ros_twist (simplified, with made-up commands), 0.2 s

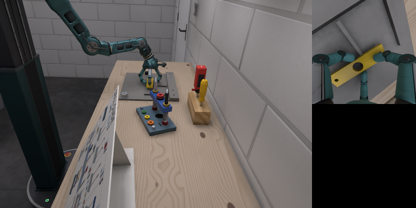R 531 120 20, -2 -31 -95, -89 -43 15, 50, tips 0 -33 138, 29 16 137, -29 17 138. Base. Camera 499 -1008 547, 6 86 -51, 100 -4 4

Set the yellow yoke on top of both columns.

twist: {linear: {x: 0.000, y: 0.000, z: 0.000}, angular: {x: 0.00, y: 0.00, z: 0.00}}
gripper: {position: 0.041}
thumb: {thumb_x: 0.000, thumb_y: 0.020, thumb_z: -0.005}
index: {index_x: -0.017, index_y: -0.011, index_z: -0.007}
middle: {middle_x: 0.021, middle_y: -0.015, middle_z: -0.005}
cmd_vel: {linear: {x: 0.000, y: 0.000}, angular: {z: 0.00}}
